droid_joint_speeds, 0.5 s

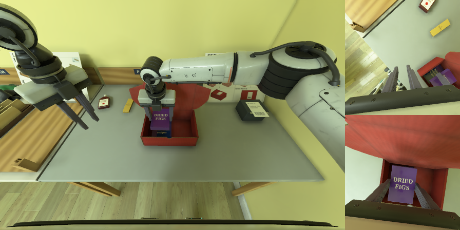R joints 97 1 -103 76 -90 77 -103, 503 55 115, 17 0 -98, -2 -100 -1, 84. L joints 124 61 -113 115 -72 91 -69, 395 283 223, 0 1 -100, 87 -50 0, 30. Torso joints 361. Base. Head 0 48. Camera 149 0 528, 67 0 -74, 0 -100 0

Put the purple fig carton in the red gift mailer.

[-0.23, -0.07, -0.15, -0.13, -0.16, -0.18, 0.00, 0.36, 0.00, 0.00, 0.00, 0.00, 0.00, 0.00, 0.00, 0.77, 0.000, 0.000, 0.000, 0.000, 0.00, 0.00]
